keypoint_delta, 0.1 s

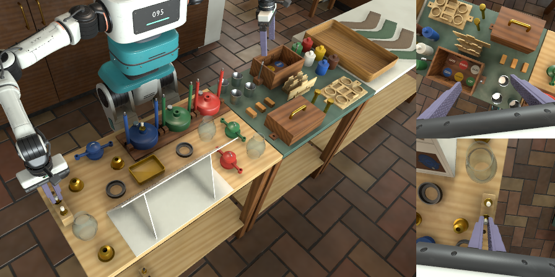R -395 993 557, 0 100 0, -77 0 -63, 11. L 348 830 1271, 24 97 -9, -36 0 -93, 128. Base. Camera 1059, 8 76 65, 100 -10 0

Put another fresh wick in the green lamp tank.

R500468500497500497503500503 L500500500 B500500500
